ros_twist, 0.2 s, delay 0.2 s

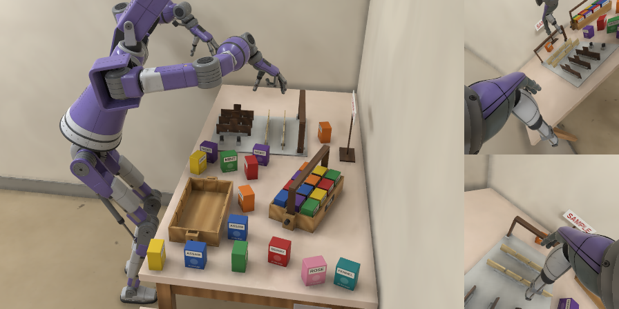R 614 25 205, 0 0 -100, 99 -15 0, 96, tips 15 -11 123, 24 102 125, 6 105 125, -10 40 66. L 343 362 225, 0 0 -100, -92 39 0, 96, tips 15 12 123, 21 -106 124, 4 -106 125, -13 -107 122. Base. Camera 403 -1853 1064, 3 85 -53, 100 -3 0

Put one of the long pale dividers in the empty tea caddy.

right_twist: {linear: {x: 0.000, y: -0.002, z: -0.226}, angular: {x: 0.00, y: 0.00, z: 0.00}}
right_gripper: {position: 0.063}
right_thumb: {thumb_x: 0.000, thumb_y: 0.039, thumb_z: 0.000}
right_index: {index_x: 0.000, index_y: -0.036, index_z: 0.000}
right_middle: {middle_x: 0.000, middle_y: -0.039, middle_z: 0.000}
right_ring: {ring_x: 0.000, ring_y: 0.000, ring_z: 0.000}
left_twist: {linear: {x: 0.000, y: 0.000, z: 0.000}, angular: {x: 0.00, y: 0.00, z: 0.00}}
left_gripper: {position: 0.096}
left_thumb: {thumb_x: 0.000, thumb_y: 0.000, thumb_z: 0.000}
left_index: {index_x: 0.000, index_y: 0.000, index_z: 0.000}
left_middle: {middle_x: 0.000, middle_y: 0.000, middle_z: 0.000}
left_ring: {ring_x: 0.000, ring_y: 0.000, ring_z: 0.000}
cmd_vel: {linear: {x: 0.000, y: 0.000}, angular: {z: 0.00}}
